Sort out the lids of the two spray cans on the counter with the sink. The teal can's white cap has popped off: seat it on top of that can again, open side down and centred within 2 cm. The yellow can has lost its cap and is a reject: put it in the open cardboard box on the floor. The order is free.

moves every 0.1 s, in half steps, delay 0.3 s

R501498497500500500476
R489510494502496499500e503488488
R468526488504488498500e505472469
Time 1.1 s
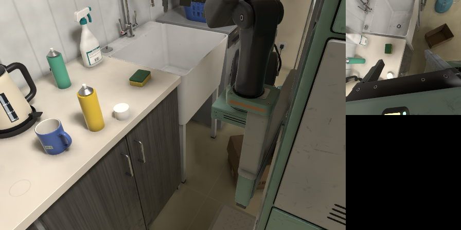C539 R506565463494580560598516489110e570529488

R447542480505480497500e496458453
R432556476506474499500e470462463
R421564472506470499500e443470478
R419566471508468498500
R419566471508468498500
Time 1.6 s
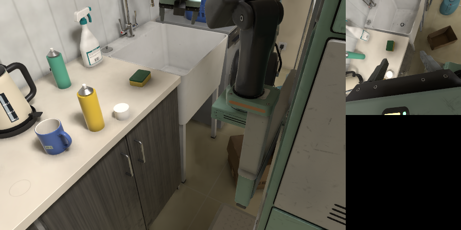C539 R498572461490578561599514498086e570524482

R418568470508466498500
R418566470506468499500
R418568470506468499500
R419566471508468498500
R418568470507466497500e405504475
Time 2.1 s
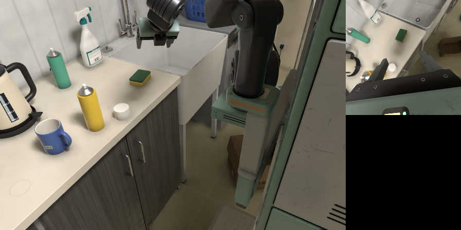C539 R477590455474574562596511527086e552516474

R422570470505466497500e398524494
R427576470506466499500e394540509
R437582474508468498500e397554515
R448590478508468498500e402566521
R461588483505470497500e416566523
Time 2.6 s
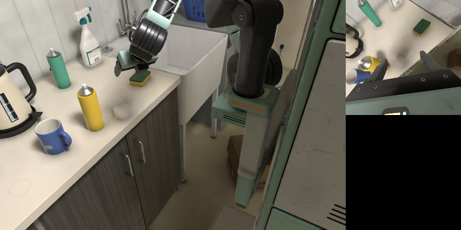C539 R457608448459571558585506553086e528515467

R474574486505474497500e435558521
R487548491504484500500
R495522494
R501504497500498500500
R501498497
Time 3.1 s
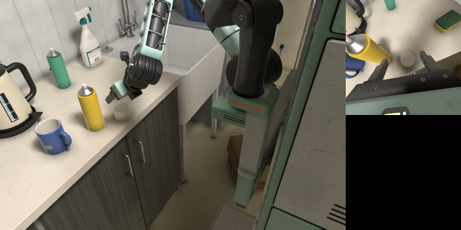C539 R446629444448569550569500572086e505530471

hold
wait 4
R501496497
hold
hold
R502504499
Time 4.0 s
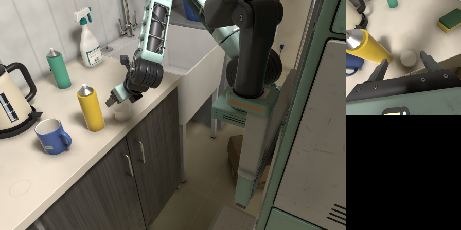C539 R445630443447568550568500573086e503532472

R499522507
R496544515
R492560521e466554527
R490562522e466560527
R490554518e472552521
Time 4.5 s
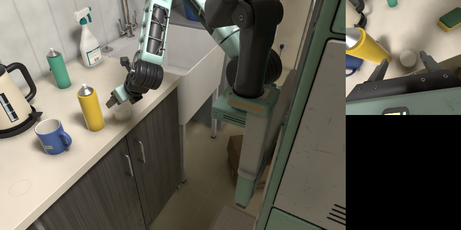C539 R445633445447568550568500573086e502534472

R492544510
R493534508
R493528508
R495518504
hold
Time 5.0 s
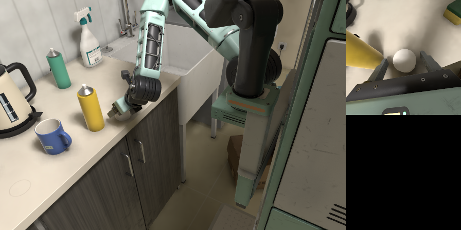C539 R443646449447568550568500573086e494547477

hold
hold
R502498499500500500460
hold
hold
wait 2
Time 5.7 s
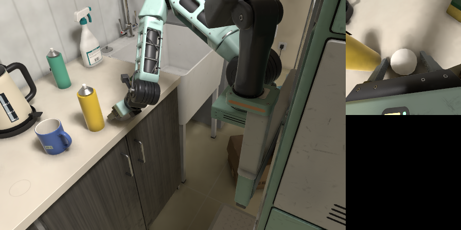C539 R442651450447568550568500573086e492550478

hold
R498482501501498502500
R493456503501494502500e534460502
R485428511500490500500e561434503
R476406520500486500500e583416499
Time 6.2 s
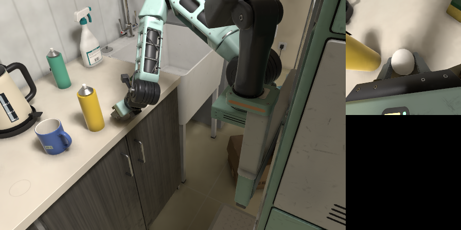C539 R442650450446568549568500573054e492550478

R462400533500484500504e591416496
R450412545500482500500e585436498
R437426555500482500500e570458503
R430442563500482500500e545480508
R424450570501484502500e529494511
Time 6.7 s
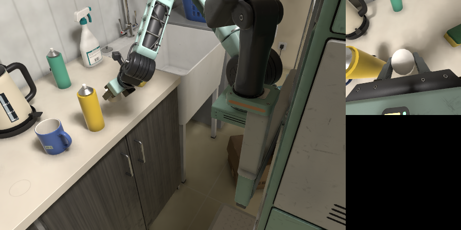C539 R436632455442568544561500579053e508534478

R423454573501484502500e517502512
R424456570501484502500e507508510
R424456570500484500500e498510510
R423456571500484500500e490516511
R422456569501484502500e483522515
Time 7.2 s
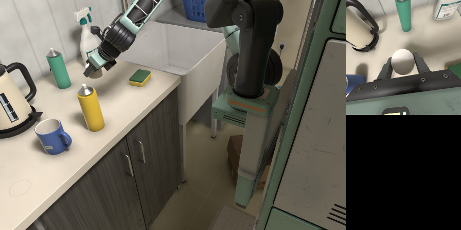C539 R416616474435568534546500589053e519528480

R423458571501484502500e477536522
R423456571500484500500e474552534
R431460565500486500500e472562539
R441466554501488502500
R460476534501492502500
